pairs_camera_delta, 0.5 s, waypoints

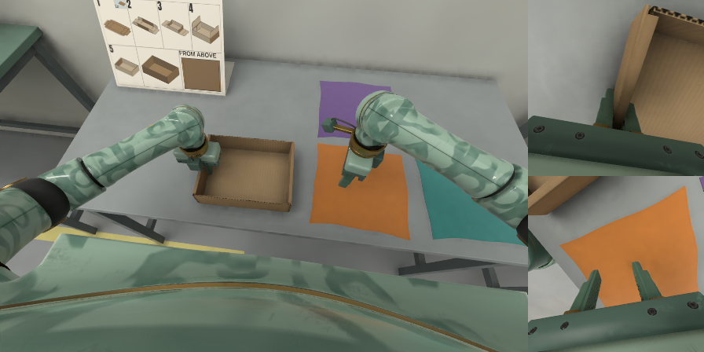R 210 -6 580, 0 47 88, 36 -82 44, 48. L -173 -19 681, 0 44 90, 99 9 -4, 9. Base. Head 7 63. Camera 1401, 0 -45 -89

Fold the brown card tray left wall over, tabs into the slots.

R: position x=+0 y=+0 z=+0 | L: position x=-1 y=+2 z=+5 rotation rx=-0.2 ry=+0.5 rz=+0.0 grip=-3 | base forward=+0 left=+0 turn_left=+0.0
